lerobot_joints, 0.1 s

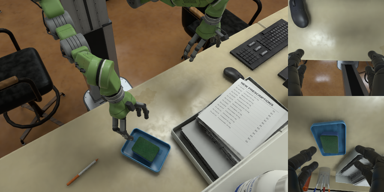R joints 0 28 52 43 147 124 26, 708 -158 137, 39 17 -90, -40 92 0, 79, tips 18 -47 146, 18 48 147, -18 48 146, -18 -48 146. L joints 7 26 89 2 71 -160 153, 580 263 175, 0 0 -100, 0 -100 0, 126, tips 18 74 147, 18 -74 147, -18 -74 147, -18 74 147. Torso joints 848. Camera 993 -305 845, -44 29 -85, 55 84 0
{"right_j1.pos": 0.4, "right_j2.pos": 28.1, "right_j3.pos": 52.2, "right_j4.pos": 43.4, "right_j5.pos": 146.6, "right_j6.pos": 124.3, "right_j7.pos": 26.2, "right_grip.pos": 63, "right_thumb_x.pos": 18.4, "right_thumb_y.pos": -47.2, "right_thumb_z.pos": 146.3, "right_index_x.pos": 18.4, "right_index_y.pos": 47.7, "right_index_z.pos": 146.8, "right_middle_x.pos": -18.4, "right_middle_y.pos": 47.9, "right_middle_z.pos": 146.3, "right_ring_x.pos": -18.4, "right_ring_y.pos": -48.0, "right_ring_z.pos": 146.5, "left_j1.pos": 7.5, "left_j2.pos": 26.3, "left_j3.pos": 88.6, "left_j4.pos": 2.3, "left_j5.pos": 70.6, "left_j6.pos": -160.0, "left_j7.pos": 153.1, "left_grip.pos": 100, "left_thumb_x.pos": 18.4, "left_thumb_y.pos": 74.0, "left_thumb_z.pos": 146.6, "left_index_x.pos": 18.4, "left_index_y.pos": -74.1, "left_index_z.pos": 146.5, "left_middle_x.pos": -18.4, "left_middle_y.pos": -74.1, "left_middle_z.pos": 146.5, "left_ring_x.pos": -18.4, "left_ring_y.pos": 74.1, "left_ring_z.pos": 146.5, "t1.pos": 847.5}

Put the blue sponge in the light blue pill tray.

{"right_j1.pos": 0.3, "right_j2.pos": 27.9, "right_j3.pos": 52.5, "right_j4.pos": 43.4, "right_j5.pos": 146.4, "right_j6.pos": 124.6, "right_j7.pos": 26.1, "right_grip.pos": 63, "right_thumb_x.pos": 18.4, "right_thumb_y.pos": -47.4, "right_thumb_z.pos": 146.3, "right_index_x.pos": 18.4, "right_index_y.pos": 48.3, "right_index_z.pos": 146.3, "right_middle_x.pos": -18.4, "right_middle_y.pos": 47.9, "right_middle_z.pos": 146.2, "right_ring_x.pos": -18.4, "right_ring_y.pos": -48.3, "right_ring_z.pos": 146.4, "left_j1.pos": 7.5, "left_j2.pos": 26.0, "left_j3.pos": 88.9, "left_j4.pos": 2.3, "left_j5.pos": 70.6, "left_j6.pos": -160.1, "left_j7.pos": 153.1, "left_grip.pos": 100, "left_thumb_x.pos": 18.4, "left_thumb_y.pos": 74.0, "left_thumb_z.pos": 146.6, "left_index_x.pos": 18.4, "left_index_y.pos": -74.1, "left_index_z.pos": 146.5, "left_middle_x.pos": -18.4, "left_middle_y.pos": -74.1, "left_middle_z.pos": 146.5, "left_ring_x.pos": -18.4, "left_ring_y.pos": 74.1, "left_ring_z.pos": 146.5, "t1.pos": 847.5}
